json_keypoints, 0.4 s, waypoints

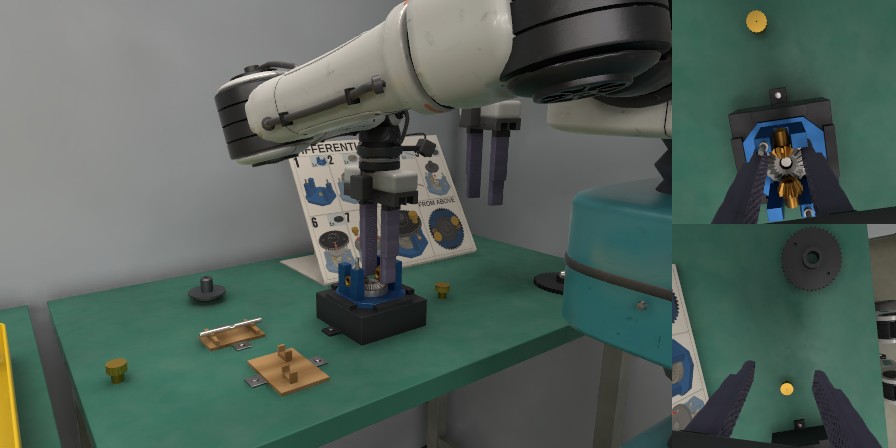R 510 -200 182, 0 0 -100, -96 29 0, 66. L 502 42 83, 0 0 -100, -100 -2 0, 37. Base. Camera -154 526 351, 83 -51 -23, -53 -85 -1
{"right": {"points": [509.8, -199.3, 302.0, 551.4, -212.2, 182.2, 469.2, -187.1, 181.8]}, "left": {"points": [502.0, 41.7, 202.6, 473.7, 40.8, 82.5, 531.1, 42.2, 82.6]}, "base": [0.0, 0.0, 0.000]}

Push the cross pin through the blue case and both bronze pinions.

{"right": {"points": [510.0, -199.2, 302.0, 533.2, -219.0, 182.2, 487.4, -180.3, 181.9]}, "left": {"points": [501.8, 44.0, 235.7, 473.4, 42.9, 115.7, 530.8, 44.5, 115.8]}}
